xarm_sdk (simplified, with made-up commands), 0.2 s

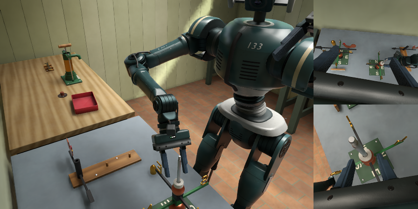R 456 87 204, 19 52 -83, 94 -33 1, 47. L 363 316 603, 76 -16 -63, -23 -97 -4, 110. Base. Camera 830 498 761, -51 -70 -50, -81 59 0
right.set_servo_cartesian([456.5, 87.3, 203.9, 179.6, -33.9, 70.7])
right.set_gripper_position(364)
left.set_servo_cartesian([363.3, 316.4, 603.3, -176.4, -50.9, -16.2])
left.set_gripper_position(850)
base.move(0.0, 0.0, 0.0)

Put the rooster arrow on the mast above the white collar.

right.set_servo_cartesian([456.4, 57.7, 220.9, 179.8, -33.4, 68.9])
left.set_servo_cartesian([363.2, 316.3, 603.3, -176.4, -50.9, -16.2])
